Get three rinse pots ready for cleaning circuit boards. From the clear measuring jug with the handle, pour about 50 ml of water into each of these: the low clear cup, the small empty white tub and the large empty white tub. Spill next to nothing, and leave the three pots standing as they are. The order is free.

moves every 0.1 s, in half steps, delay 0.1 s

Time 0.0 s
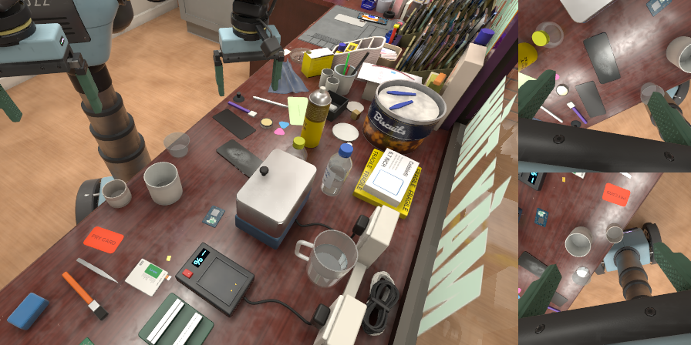C551 R423581340500600501403500478110e350538345 L500596384501600501403501477110e520544456

hold
E490500
E465500
E437499
E419499
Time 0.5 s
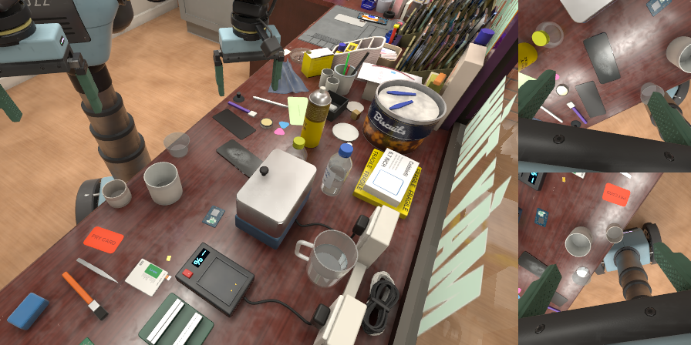C551 R423581340500600501403500478110e350537345 L500596384501600501403501477110e520544456

E424499
E449499
hold
hold
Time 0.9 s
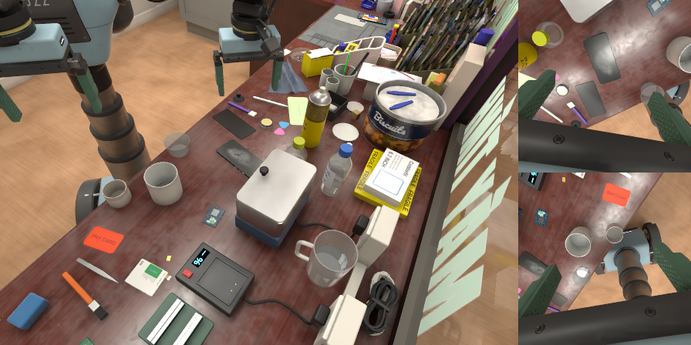C551 R423581340500600501403500478110e350538345 L500596384501600501403501477110e520544456

hold
hold
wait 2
R496500500 L507506490498498499500
R491500500 L515512476495494497500
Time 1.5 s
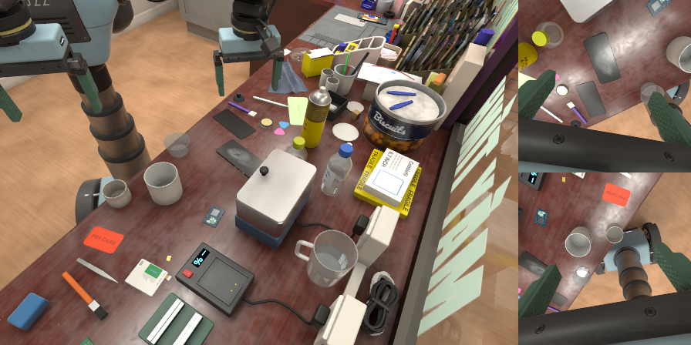C551 R423581340500600501403500478110e349538345 L500596384501600500403501477110e520544456

R485500499 L529522454489490494500
R479500498 L541530435486486493500
R471500499 L550536422482482491500
R465500498 L554540415481480490500
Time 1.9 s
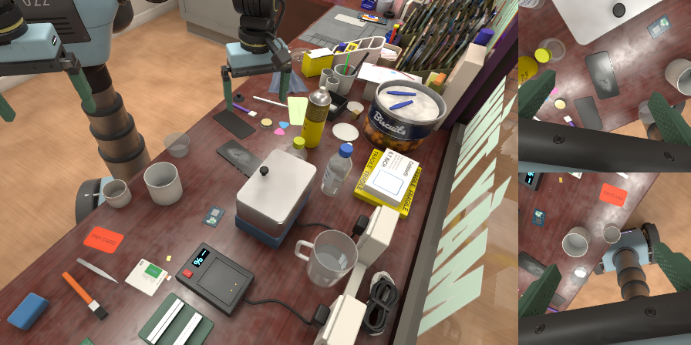C551 R419581340500600501403500478110e345538343 L508602373505600493405503468110e519537448

R458500498 L554540413481480490500
R452500497 L556540414481482490500
R450500496 L555540416479482489500
R450500496 L555538416479480489500
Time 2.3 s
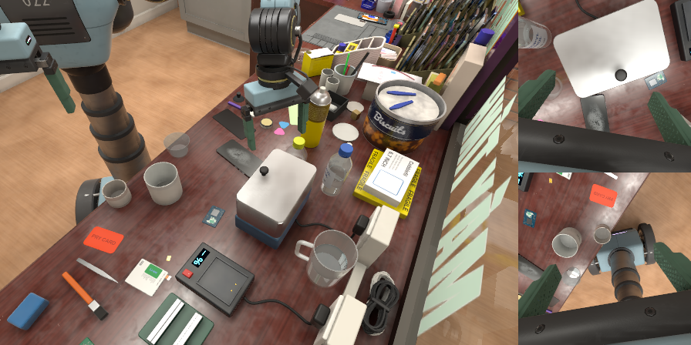C551 R410581339500600501403500478110e335538341 L520611354515597481411505454110e517533434

R451500499 L555538416479480489500
R452500497 L556538414479480489500
R456500497 L556538414481480490500
R461500497 L558538415481480490500
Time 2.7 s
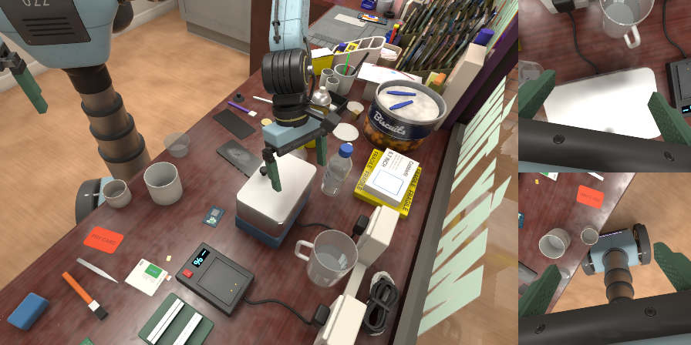C551 R399581338500600501403500478110e324539341 L532620336526592470419504441110e513536416

R470500498 L552536421481482490500
R478500500 L545532431482484491500
R484500501 L535524451488488494500e473524448
R488500501 L521512468491494495500e468498454
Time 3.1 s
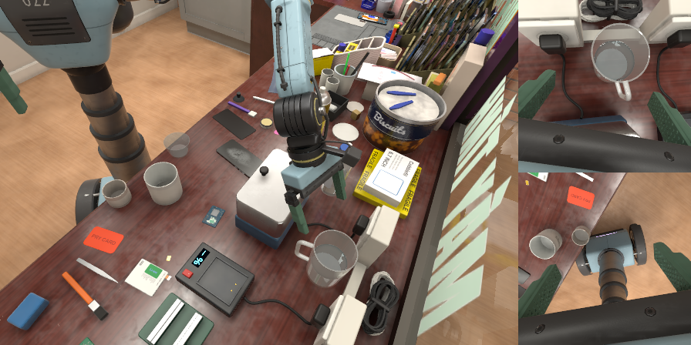C551 R393581338500600501403500478110e319540341 L543628320536586464428501431110e508543402

L511502483495498497500e476490472
hold
hold
hold
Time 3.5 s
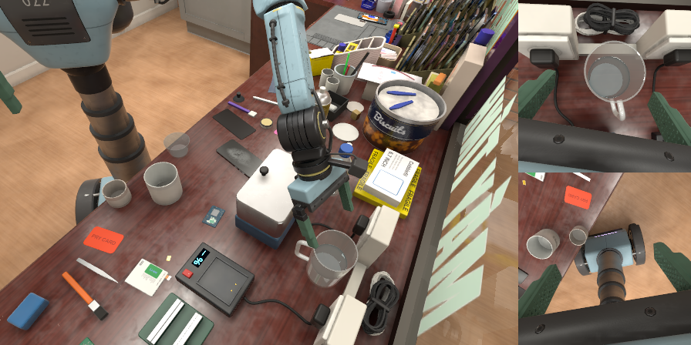C551 R392581338500600501403500478110e318540341 L545628317538584462429500429110e505542398

L496504495e490496488
L492506489e479494475
L495508484498500499500e463490463
Le471492469
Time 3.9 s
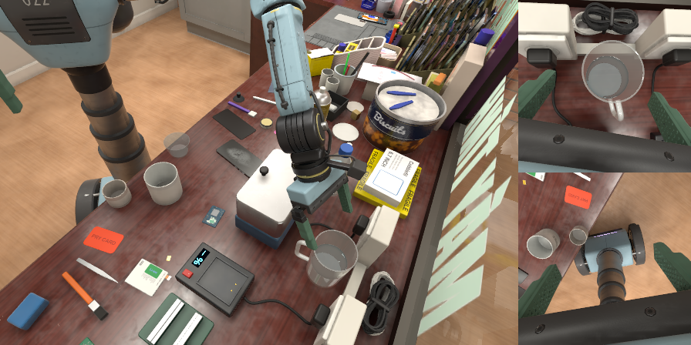C551 R392581338500600501403500478110e318540341 L544630316538584461429500429110e500541394

hold
L502500501
hold
hold
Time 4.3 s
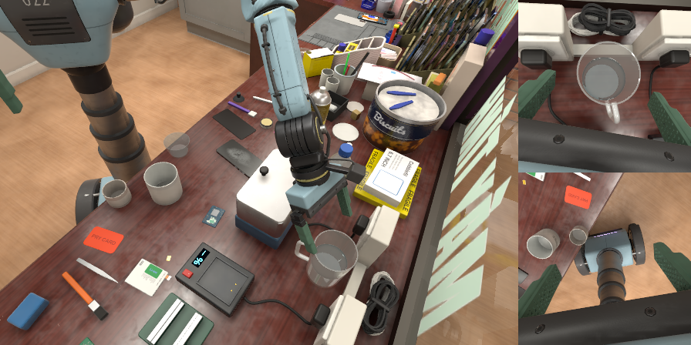C551 R392581338500600501403500478110e318540341 L544630315539584461429500429110e499541392

hold
L503496504501498498500
L512488511
L524478519501496498500
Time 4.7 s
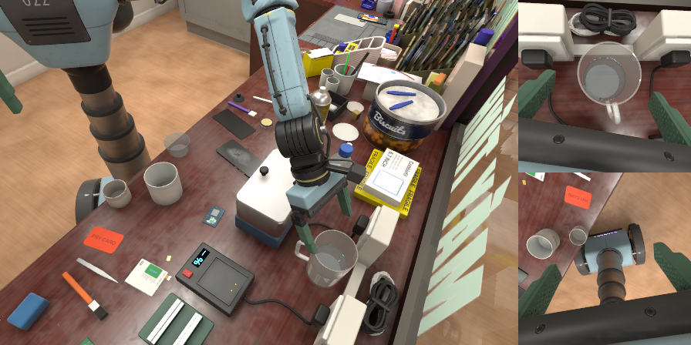C551 R392581338500600501403500478110e318540341 L544630315539584461430500429110e499540392

L537470533504494497500
L545460544505494496500e526478541
L553452555505492496500e532476555
L558448566505490496500e533474562
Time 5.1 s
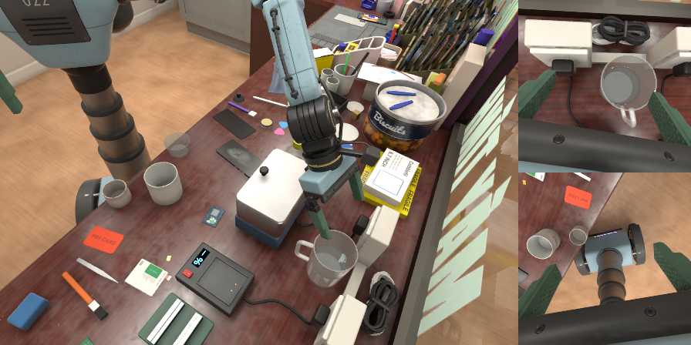C551 R392581338500600501403500478110e318540341 L551623322543583465432503427110e503536398

L558448578506490497500e536476573
L555450585508490497500e535480579
L551454592507490499500e536488587
L544462593506490501500e533498592
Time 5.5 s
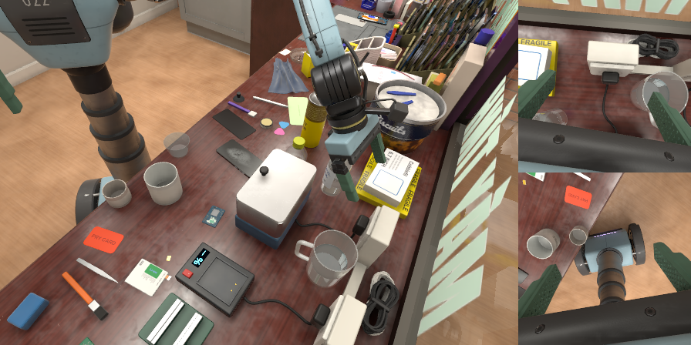C551 R392581338500600501403500478110e318540341 L565610341547584473439509422110e512530419

L533470592507492504500e532510594
L522480588507494504500e529522594
L510490580504494505500e527536591
L499498567503496506500e522548584
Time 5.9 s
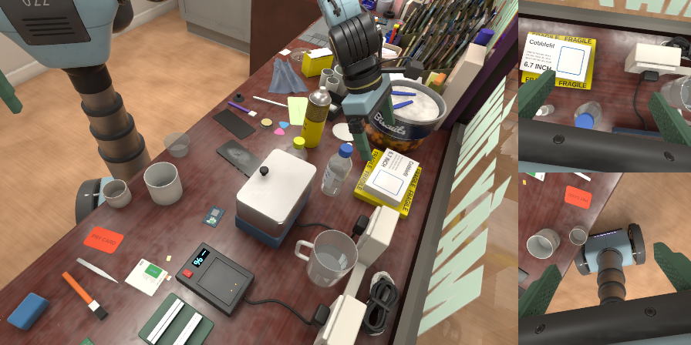C551 R392581338500600501403500478110e318540341 L571604361547586479443511419110e518535441

L489502551502500505500e517560575
L480506534502504505500e513568561
L471506521499506506500e511574544
L465504506498506504500e506580535
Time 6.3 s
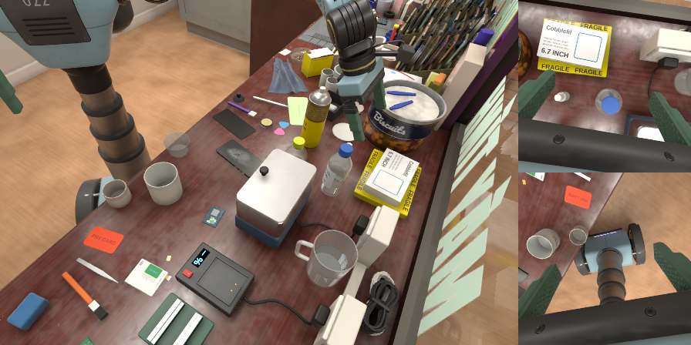C551 R392581338500600501403500478110e318540341 L568605371542588479441509420110e521550455

L461502493496508503500e506578519
Re500502500 L461496484495508502500e500574504
L460490477493508501500e497576496
L458482469492510498500e496568487
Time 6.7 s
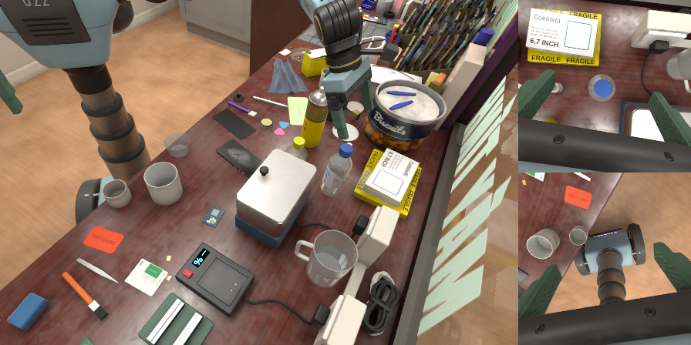C551 R392581338500600501403500478110e318540341 L560604369539588473436504423110e522567456

L459484471494508499500e495558479
L464480470494508499500e494548477
L469480473495508497500e493542474
L474480477495506497500e494532477
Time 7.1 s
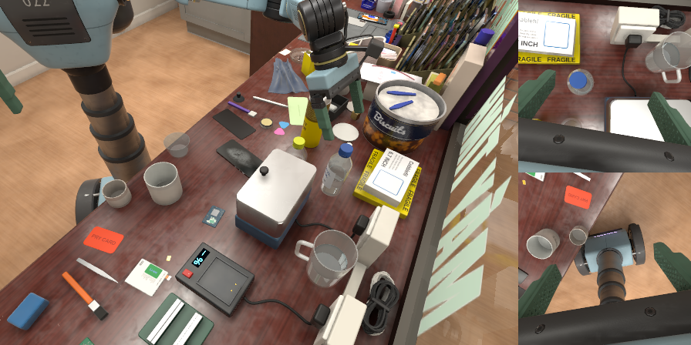C551 R392581338500600501403500478110e318540341 L551600363538586466431501427110e521578451

L478484482495504497500e495524479
L484488487e496518487
L490494493e497510492
L496498498499500502500
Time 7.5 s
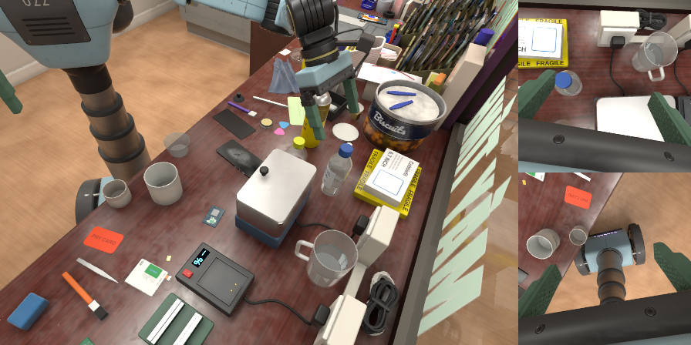C551 R392581338500600501403500478110e318540341 L547597359539584462430501429110e520582448

L500500500
hold
hold
L498506490500500500460
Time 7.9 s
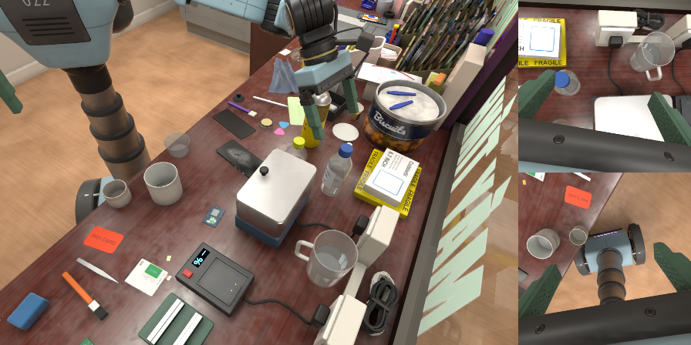C551 R392581338500600501403500478110e318540341 L547597359538584462430500429110e520582447

L494514477500500500460
L489524456500500500460
L485534438500500500460
L481540424498500499460
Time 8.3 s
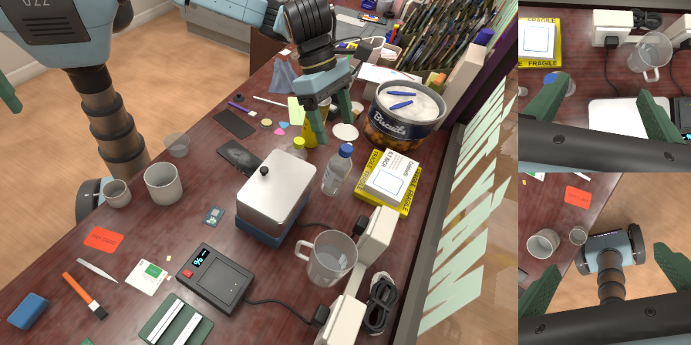C551 R392581338500600501403500478110e318540341 L545601352538584462430500429066e518587439

L479544419498500499460
L480546417501500498460
L482550418501500498470
L485554420
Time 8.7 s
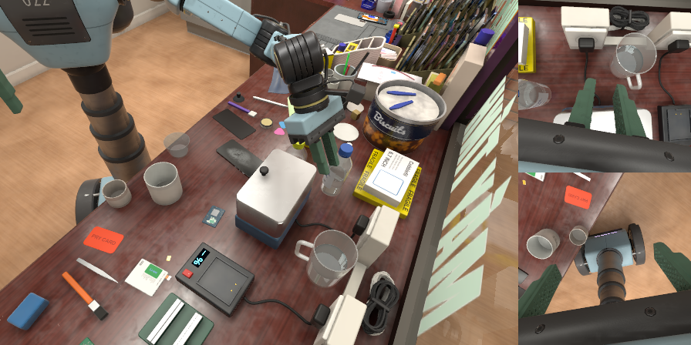C551 R392581338500600501403500478110e318540341 L541611334539584462430500429008e512594422

L492556426
L500558435
L508556446
L510544464
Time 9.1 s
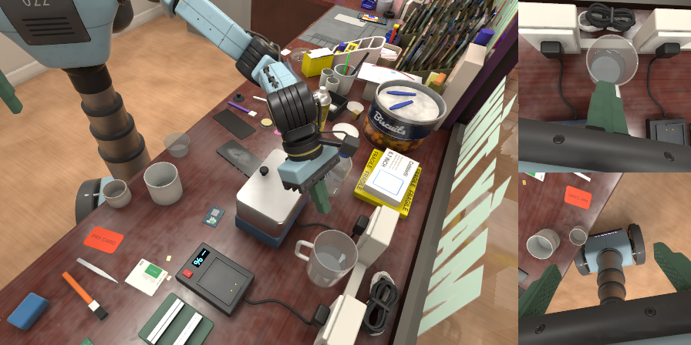C551 R392581338500600501403500478110e318540341 L540623319539584462430500429000e504596409

L509530482
L507514495
hold
hold
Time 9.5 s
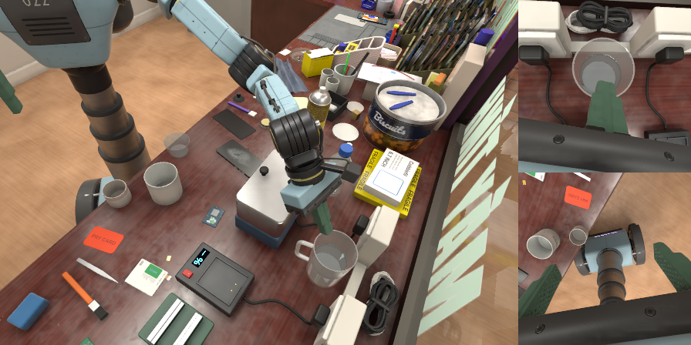C551 R392581338500600501403500478110e318540341 L542628315539584462430500429000e503597407

hold
hold
hold
L502500501
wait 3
L500500500500502500540
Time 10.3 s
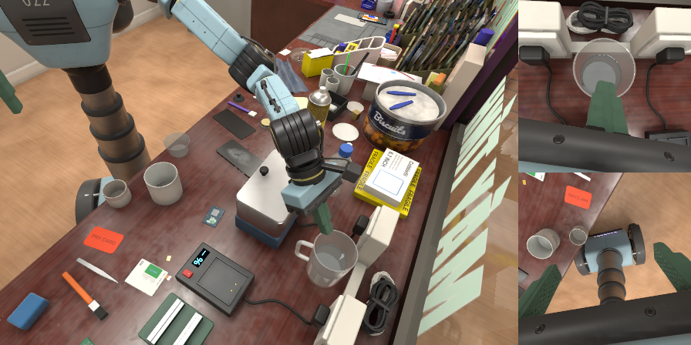C551 R392581338500600501403500478110e318540341 L542628315539584462430500429000e503597407

L500500500500502500540
L500500500500500500540
L500500500500500500540
L500500500500500500540
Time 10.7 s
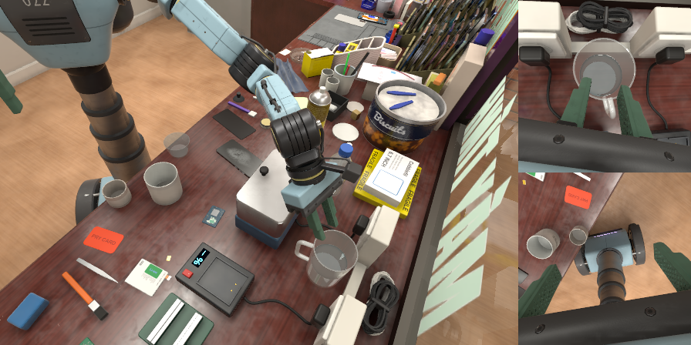C551 R392581338500600501403500478110e318540341 L542628315539584462429500429039e503597407

L500500500500500500540
L500500500500500500540
L500500500500500500535
hold
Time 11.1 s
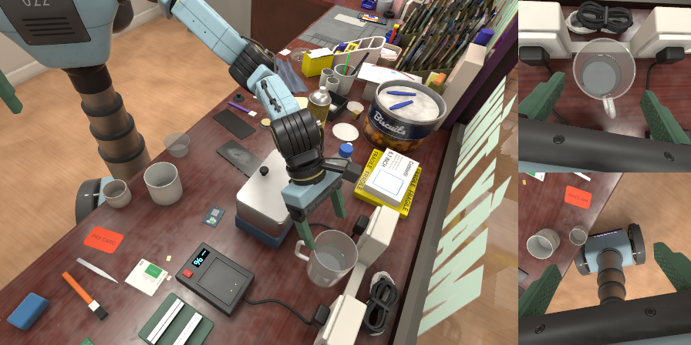C551 R392581338500600501403500478110e318540341 L542628315539584462429500429104e503597407

hold
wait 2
L503504499
L504508497
L507514495
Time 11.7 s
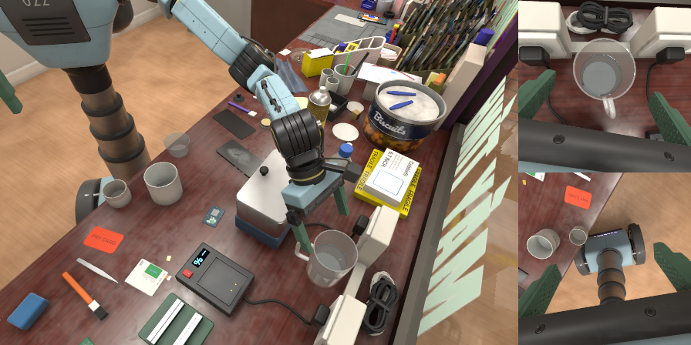C551 R392581338500600501403500478110e318540341 L543629315539584462429500429110e503597407

L512522490
L516534486
L521542482
L519542481
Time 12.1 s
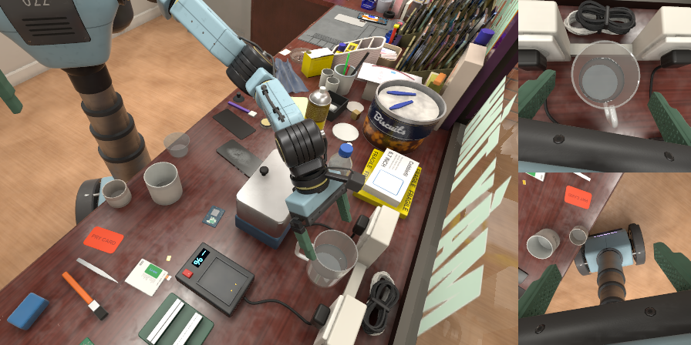C551 R392581338500600501403500478110e318540341 L545634313539584462429500429110e501597405

L517536484
L513526489
L506516492
L505510496
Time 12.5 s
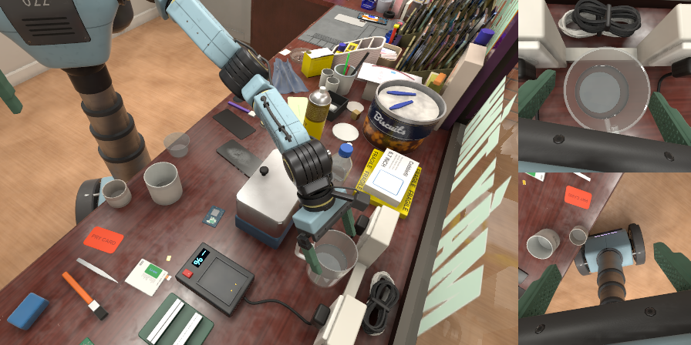C551 R392581338500600501403500478110e318540341 L549642309538584462429500429110e497596398

hold
L501500498
L500500500500500500460
L500500500500500500460
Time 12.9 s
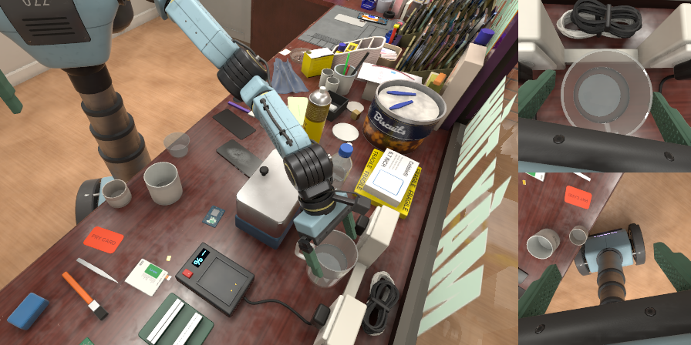C551 R392581338500600501403500478110e318540341 L549643309539584462429500429110e497595398

L500500500500500500460
L500500500500500500460
L500500500500500500490
L500500500500500500490
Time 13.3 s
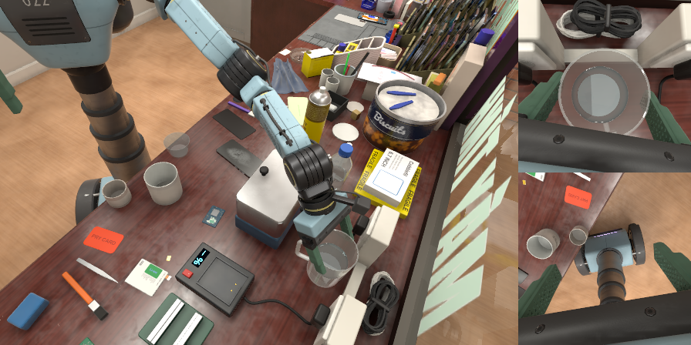C551 R392581338500600501403500478110e318540341 L549643309539584462429500429090e497595398

L500500500500500500490
hold
hold
hold
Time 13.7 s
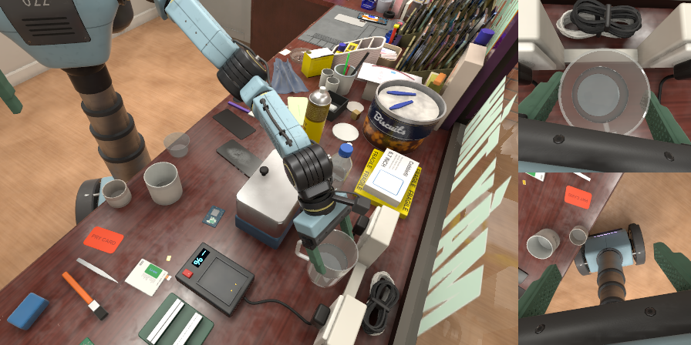C551 R392581338500600501403500478110e318540341 L549643309539584462429500429090e497595398

hold
L500492500
L499480502
L497458501
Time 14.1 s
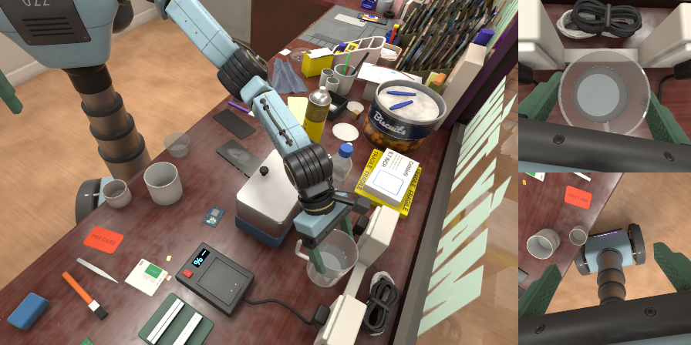C551 R392581338500600501403500478110e318540341 L549641309538584462429500429090e497595398

L492440503
L483422507
L473410513
L464402517500504500500
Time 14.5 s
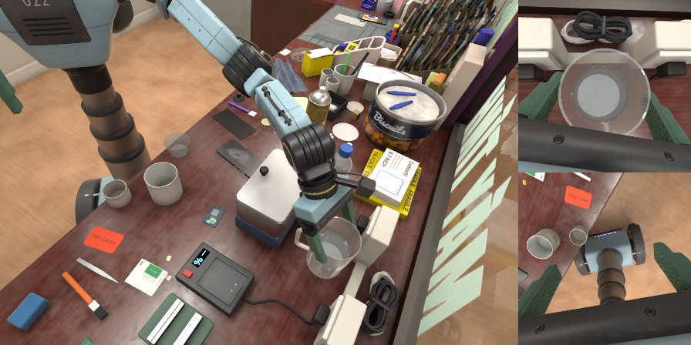C551 R392581338500600501403500478110e318540341 L546626310539584462429501429090e501593401

L458402521499506502500e525482522
L449406525499510502500
L439416531500514500500
L429434537498520499500
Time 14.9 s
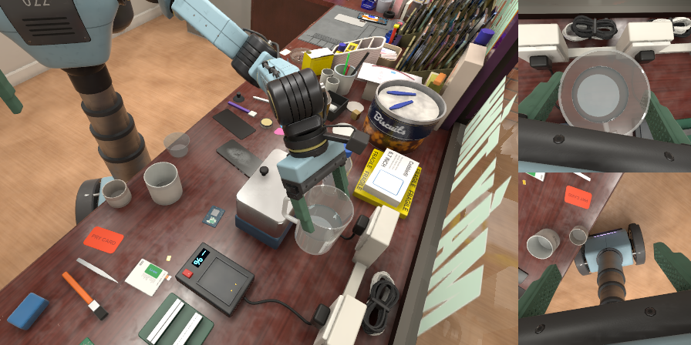C551 R392581338500600501403500478110e318540341 L536608315536584460425500434090e505591405

L424456541497524501500
L420478544499530506500
L418490545500534509500
L422496545498534512500
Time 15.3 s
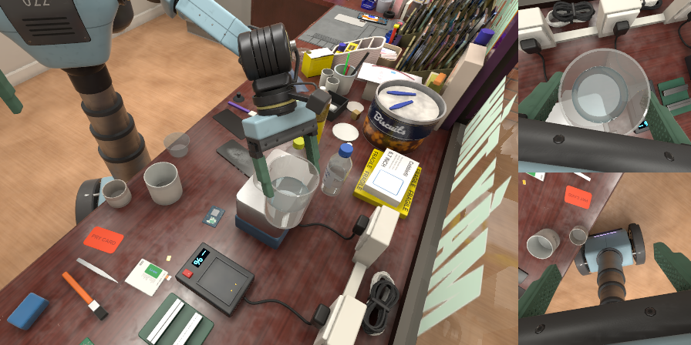C551 R392581338500600501403500478110e318540341 L517600325523585452412497453090e509593415

L429496544499534515500
L433496542499534515500
L436496541501534516500
L438498540502534517500
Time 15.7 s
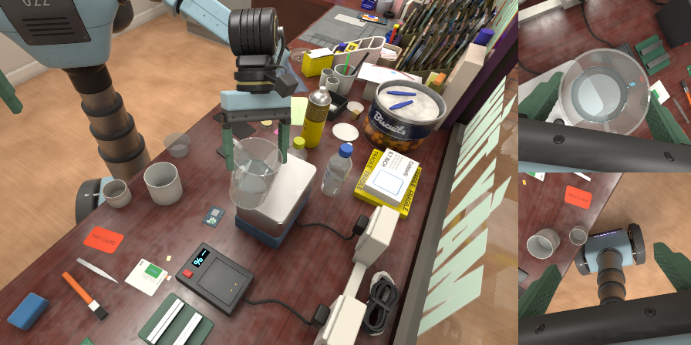C551 R392581338500600501403500478110e318540341 L502599334500586449404486476090e511596423

L443500540502534517500
L446506539503534515500
L446510539503534515500
L446514539503534515500
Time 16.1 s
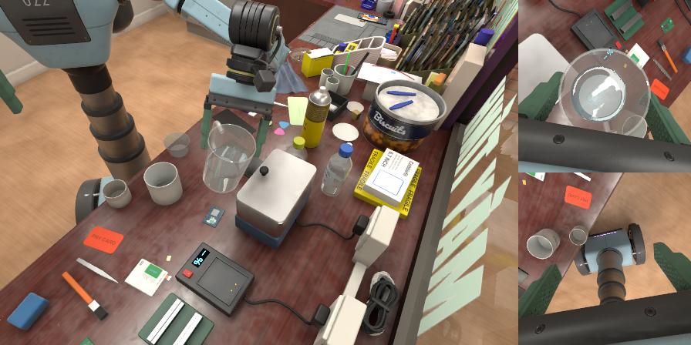C551 R392581338500600501403500478110e318540341 L490601343477586454403475501090e511598428

L447516540506534514500
L447518540508534515500
L448518538509532514500
L447518540509532514500e506496514
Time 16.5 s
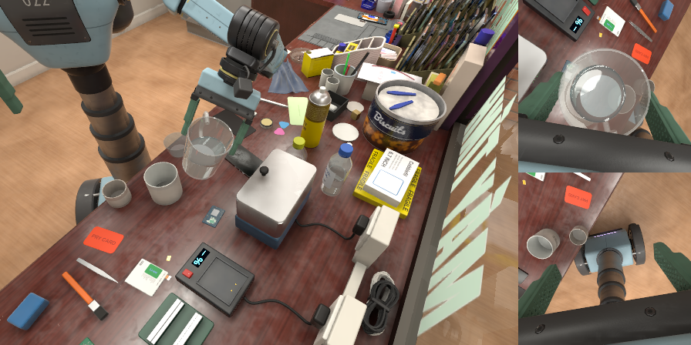C551 R392581338500600501403500478110e318540341 L478605352458584466409464523090e510602431

L447518540509534514500e509490514
L447518540511534513500e499502502
L446520539513532514500e499502497
L441522539514530512500e502496496
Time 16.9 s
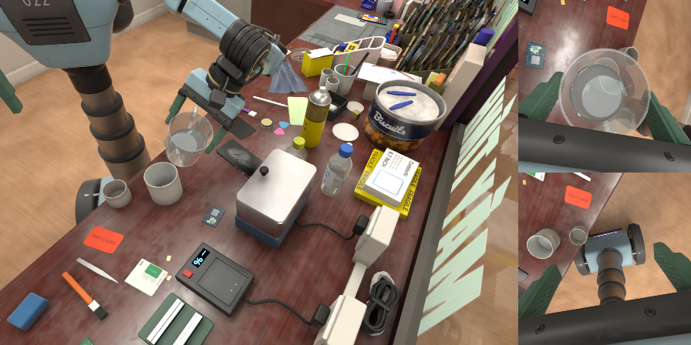C551 R392581338500600501403500478110e318540341 L466610360443581486422453541090e511601432

L439524543516530513500e494506490
L432530543519528512500
L429540542519526512500e482522486
L431552536519520512500e488516494
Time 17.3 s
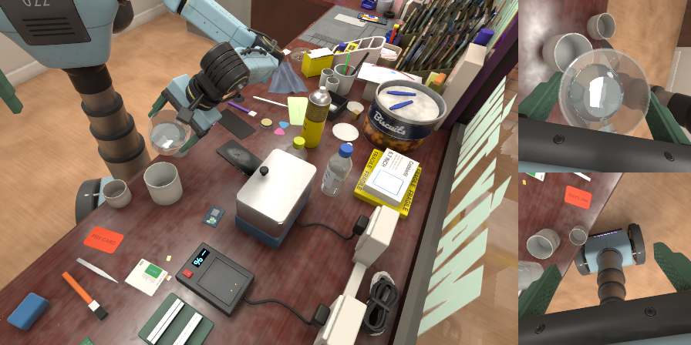C551 R392581338500600501403500478110e318540341 L451617369436576509437441550090e508604430

L441560530518512509500
L456558524512506506500
L467546516509504505500
L478532511508502502500
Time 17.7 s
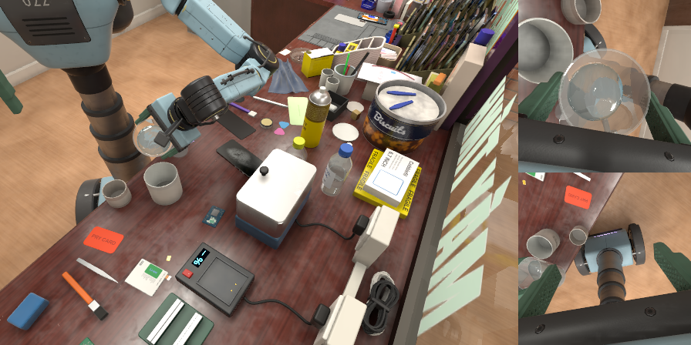C551 R392581338500600501403500478110e318540341 L441629375433571521443433548090e504609430

L488518505
L496508503502500501500
L499500502
hold
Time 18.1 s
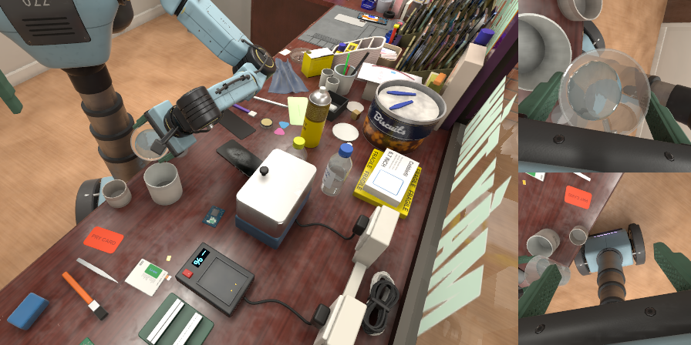C551 R392581338500600501403500478110e318540341 L439632375433571522444432547090e504611430

L500498500502500501500
L500498500
hold
hold
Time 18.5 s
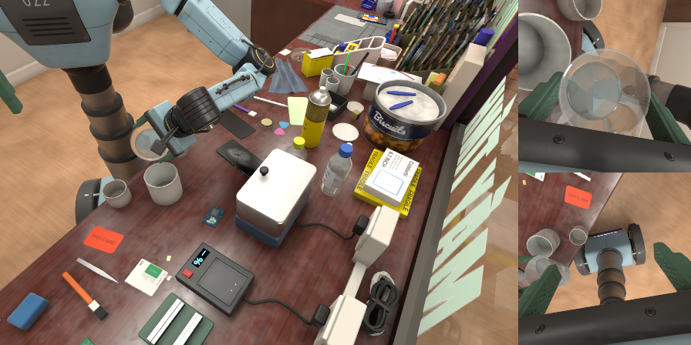C551 R392581338500600501403500478110e318540341 L439632375433571522444432547090e503611430

hold
hold
hold
hold
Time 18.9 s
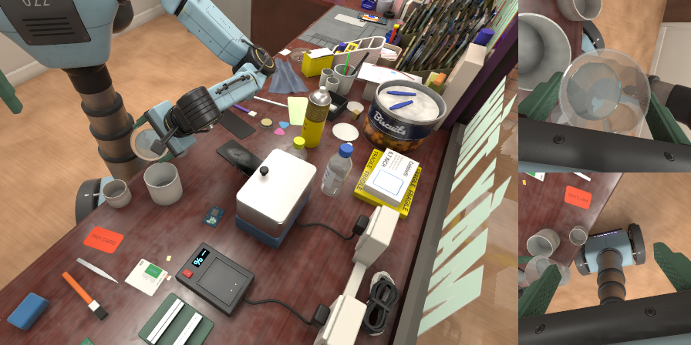C551 R392581338500600501403500478110e318540341 L439632375433571522444432547090e503611430

hold
hold
L500504496514500507500
L500510491527500514500
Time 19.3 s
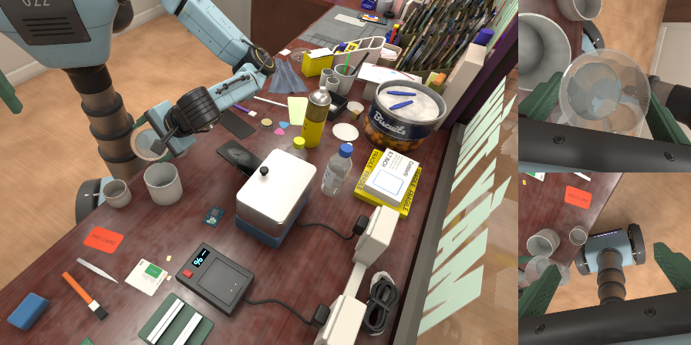C551 R392581338500600501403500478110e318540341 L439632375431568525445429544090e503611429

L500506491531500514500
L501498494529500513500
L500498496520500508500
L499500497509500505500
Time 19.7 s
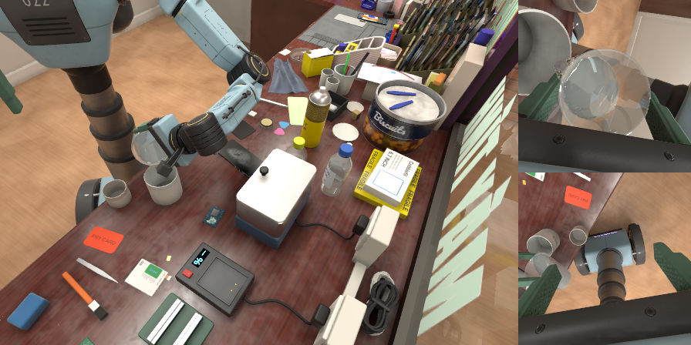C551 R392581338500600501403500478110e318540341 L439633373426555538453417529090e499613424

L501500498504500502500
L502500501505500503500e506492497
L500498500505500503500e509488496
L501496498504500502500e509488496
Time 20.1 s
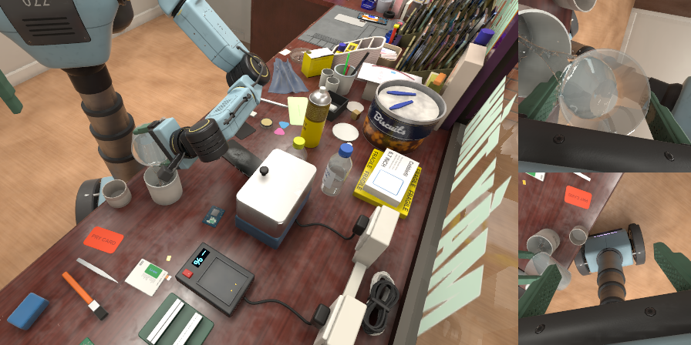C551 R392581338500600501403500478110e318540341 L439634373425553539454415526090e500612423

L501496498504500502500
hold
L498498504489500494500
L496498507474500489500
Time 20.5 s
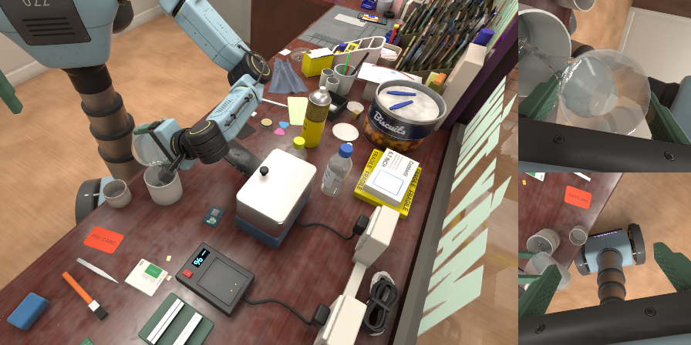C551 R392581338500600501403500478110e318540341 L439633373425553539454415526090e501611423

L498496508474500489500
L498496504483500493500
L494494499491500495500
L486492497
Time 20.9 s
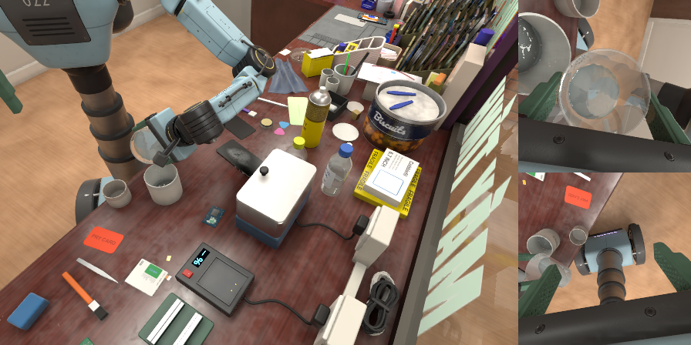C551 R392581338500600501403500478110e318540341 L438633374430565528447425540090e504609427

L471488496498500499500
L456486493496500500500
L439494488496500500500
L424504485498500499500
